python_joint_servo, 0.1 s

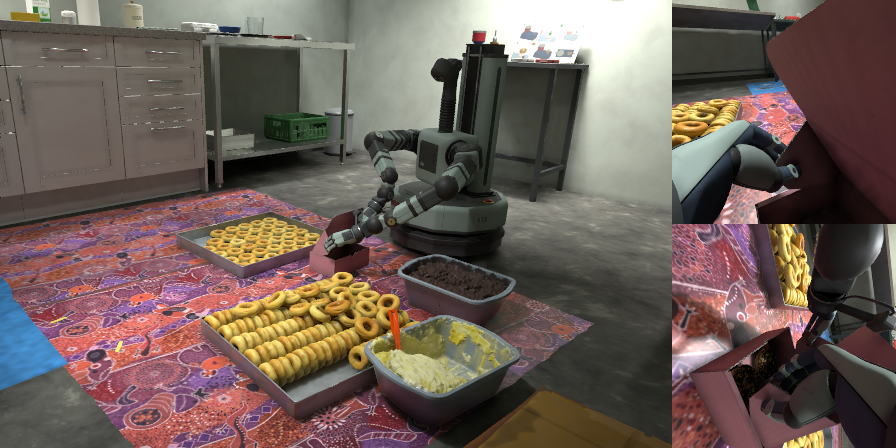R joints 97 -18 59 81 58 32 -31, 493 116 126, 23 -27 -93, 82 57 4, 23, tips 12 19 104, 18 54 105, 3 54 105, -10 55 102. L joints 77 43 65 78 -8 19 -28, 666 190 128, 40 -64 -66, -90 -42 -14, 0, tips 13 -32 104, 19 -42 105, 3 -42 104, -11 -48 101. Torso joints 17. Base. Camera 1368 1926 834, -37 -87 -31, -92 38 4
right.servo_j([1.701, -0.308, 1.034, 1.410, 1.010, 0.561, -0.544])
right.gripper.move(0.023)
right.move_thumb(0.012, 0.019, 0.104)
right.move_index(0.018, 0.054, 0.105)
right.move_middle(0.003, 0.054, 0.105)
right.move_ring(-0.010, 0.055, 0.102)
left.servo_j([1.343, 0.755, 1.137, 1.363, -0.143, 0.329, -0.488])
left.gripper.move(0.000)
left.move_thumb(0.013, -0.032, 0.104)
left.move_index(0.019, -0.042, 0.105)
left.move_middle(0.003, -0.042, 0.104)
left.move_ring(-0.011, -0.048, 0.101)
torso.move(0.017)
base.move(0.000, 0.000, 0.000)

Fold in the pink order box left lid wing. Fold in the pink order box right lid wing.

right.servo_j([1.712, -0.256, 1.042, 1.470, 0.898, 0.541, -0.728])
right.gripper.move(0.043)
right.move_thumb(0.012, 0.006, 0.103)
right.move_index(0.018, 0.065, 0.105)
right.move_middle(0.003, 0.065, 0.105)
right.move_ring(-0.010, 0.065, 0.102)
left.servo_j([1.343, 0.756, 1.137, 1.364, -0.144, 0.329, -0.489])
left.move_thumb(0.012, -0.042, 0.101)
left.move_index(0.017, -0.030, 0.099)
left.move_middle(0.004, -0.040, 0.103)
left.move_ring(-0.011, -0.048, 0.102)
torso.move(0.016)
